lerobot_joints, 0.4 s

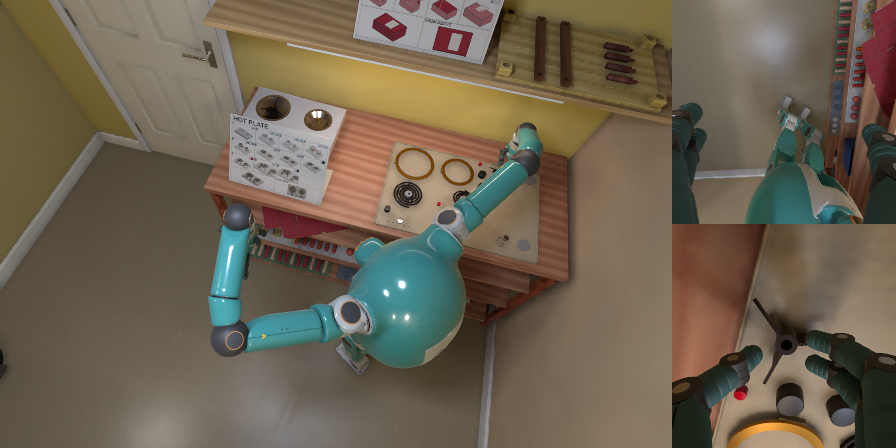R joints 68 116 -118 59 -37 61 -29, 121 -802 924, -2 -1 -100, -83 55 1, 35, tips 0 -27 146, 12 26 146, -12 25 147. L joints 113 91 -70 108 -60 109 -14, 358 320 1198, 0 0 -100, 47 -88 0, 126, tips 0 75 145, 12 -74 147, -12 -74 147. Torso joints 480. Base. Camera -146 463 2313, 33 -32 -89, -65 -76 3
{"right_j1.pos": 68.3, "right_j2.pos": 116.0, "right_j3.pos": -118.2, "right_j4.pos": 59.1, "right_j5.pos": -37.2, "right_j6.pos": 61.2, "right_j7.pos": -28.6, "right_grip.pos": 28, "right_thumb_x.pos": 0.0, "right_thumb_y.pos": -26.5, "right_thumb_z.pos": 145.6, "right_index_x.pos": 11.5, "right_index_y.pos": 25.6, "right_index_z.pos": 146.5, "right_middle_x.pos": -11.5, "right_middle_y.pos": 25.4, "right_middle_z.pos": 146.8, "left_j1.pos": 112.7, "left_j2.pos": 91.5, "left_j3.pos": -69.7, "left_j4.pos": 108.5, "left_j5.pos": -60.3, "left_j6.pos": 108.5, "left_j7.pos": -14.1, "left_grip.pos": 100, "left_thumb_x.pos": 0.0, "left_thumb_y.pos": 75.1, "left_thumb_z.pos": 145.4, "left_index_x.pos": 11.5, "left_index_y.pos": -74.0, "left_index_z.pos": 146.6, "left_middle_x.pos": -11.5, "left_middle_y.pos": -74.0, "left_middle_z.pos": 146.6, "t1.pos": 480.3, "forward.pos": 0.0, "left.pos": 0.0, "turn_left.pos": 0.0}

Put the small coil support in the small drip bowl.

{"right_j1.pos": 66.8, "right_j2.pos": 113.7, "right_j3.pos": -121.0, "right_j4.pos": 58.7, "right_j5.pos": -33.0, "right_j6.pos": 58.2, "right_j7.pos": -30.5, "right_grip.pos": 27, "right_thumb_x.pos": 0.0, "right_thumb_y.pos": -26.3, "right_thumb_z.pos": 145.6, "right_index_x.pos": 11.5, "right_index_y.pos": 25.3, "right_index_z.pos": 146.4, "right_middle_x.pos": -11.5, "right_middle_y.pos": 25.5, "right_middle_z.pos": 146.8, "left_j1.pos": 112.7, "left_j2.pos": 91.5, "left_j3.pos": -69.7, "left_j4.pos": 108.5, "left_j5.pos": -60.3, "left_j6.pos": 108.6, "left_j7.pos": -14.1, "left_grip.pos": 100, "left_thumb_x.pos": 0.0, "left_thumb_y.pos": 75.1, "left_thumb_z.pos": 145.4, "left_index_x.pos": 11.5, "left_index_y.pos": -74.0, "left_index_z.pos": 146.6, "left_middle_x.pos": -11.5, "left_middle_y.pos": -74.0, "left_middle_z.pos": 146.6, "t1.pos": 480.3, "forward.pos": 0.0, "left.pos": 0.0, "turn_left.pos": 0.0}
